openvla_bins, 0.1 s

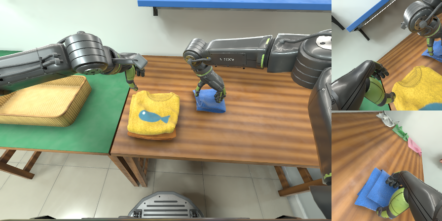R 181 -68 622, -10 61 79, 99 10 5, 70, tips 15 4 124, 21 89 125, 4 89 125, -12 90 122, -27 89 109. L -97 -106 500, 12 48 87, -22 87 -45, 49, tips 15 -15 124, 21 -79 126, 4 -80 125, -12 -80 122, -28 -82 109. Base. Head 0 52. Camera 488, 0 -62 -78

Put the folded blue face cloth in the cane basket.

127 128 128 128 128 128 186 128 128 128 128 128 128 128 128 128 128 128 128 128 128 128 128 128 128 128 128 128 131 128 128 128 128 128 128 128 128 128 128 128 128 128 128 128 128 128 128 128 128
